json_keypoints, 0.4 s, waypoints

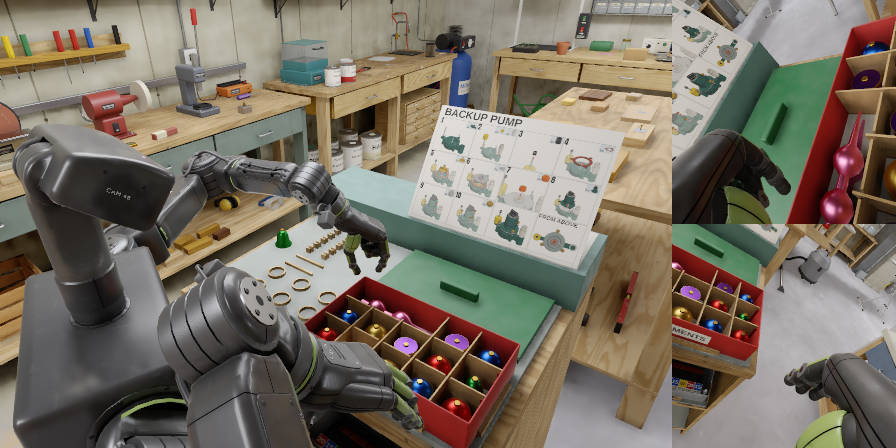R 218 -259 1124, 0 0 -100, 100 0 0, 96, tips 15 -12 123, 21 106 124, 4 106 125, -13 107 122, -28 104 102. L 493 125 996, 2 -1 -100, -92 38 -2, 17, tips 15 -25 124, 15 -69 125, 6 -43 74, -9 -40 66, -21 -39 60. Base. Camera 72 -526 1531, 41 77 -48, 87 -49 -3
{"right": {"points": [218.1, -259.3, 1244.2, 159.9, -259.2, 1124.3, 275.9, -259.2, 1124.1], "thumb": [14.9, -12.0, 123.1], "index": [21.1, 105.7, 124.2], "middle": [3.9, 106.3, 125.3], "ring": [-12.5, 106.7, 121.6], "little": [-28.2, 104.4, 102.2]}, "left": {"points": [490.9, 125.4, 1116.1, 476.1, 131.6, 995.8, 510.0, 117.6, 996.5], "thumb": [15.2, -24.6, 124.1], "index": [15.3, -69.3, 125.3], "middle": [6.3, -43.5, 73.8], "ring": [-9.4, -40.1, 65.6], "little": [-20.8, -38.7, 59.6]}, "base": [0.0, 0.0, 0.000]}

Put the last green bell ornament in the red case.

{"right": {"points": [217.5, -258.5, 1244.5, 159.4, -258.5, 1124.6, 275.4, -258.5, 1124.5]}, "left": {"points": [475.9, 268.4, 1116.2, 459.2, 275.1, 996.1, 493.6, 261.3, 996.2], "thumb": [15.3, -24.8, 124.2], "index": [15.2, -68.4, 125.2], "middle": [6.2, -43.6, 74.1], "ring": [-9.5, -39.8, 65.0], "little": [-21.1, -38.9, 59.0]}, "base": [0.0, -0.2, 0.000]}
